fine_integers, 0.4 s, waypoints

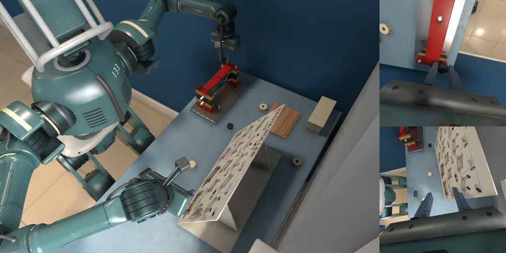R 457 -90 279, -7 57 -82, 100 5 -5, 50. L 214 524 142, 0 1 -100, -100 2 0, 25. Base. Camera 695 -306 950, -39 46 -80, 81 58 -7
45748,-9008,27853,-18259,-18832,-5156,5035,21439,52399,14194,-21921,22467,72,2453,0,0,0

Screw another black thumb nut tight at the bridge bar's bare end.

45759,-9046,27814,-18268,-18823,-5162,5035,21436,52402,14301,-9056,30111,79,1294,-10,-21,-1
